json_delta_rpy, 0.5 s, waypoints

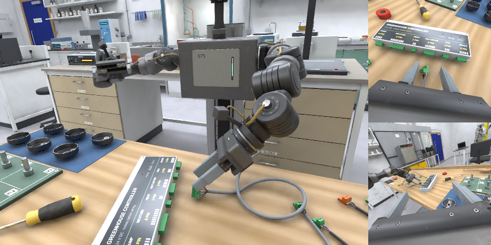R 494 -294 215, 81 58 -7, 58 -82 -3, 110. L 801 118 44, 28 -71 -65, -96 -27 -13, 52. Camera 1236 258 356, -87 -34 -37, -34 94 -6

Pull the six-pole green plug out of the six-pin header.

{"right": {"position": {"x": -0.7, "y": 0.5, "z": 0.5}}, "left": {"position": {"x": -24.9, "y": 19.6, "z": 73.4}, "rotation": {"roll": -5.9, "pitch": -0.2, "yaw": 2.7}}}
